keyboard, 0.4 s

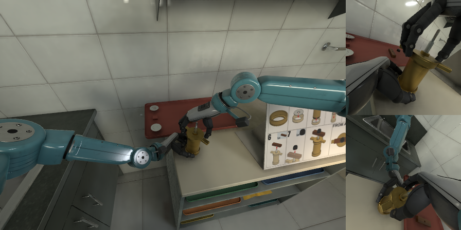R 83 350 311, 0 100 0, -97 0 26, 66, tips 15 6 124, 23 86 125, 6 88 125. L 78 442 315, 90 42 -8, -9 1 -100, 37, tips 14 -10 124, 14 -77 125, 6 -45 62. Base. Head -10 40. Camera 455, 0 64 77, 100 0 0

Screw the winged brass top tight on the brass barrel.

R> x22 thumb 1 23 -3 index -1 -11 -1 middle 0 -11 -2 L> x15
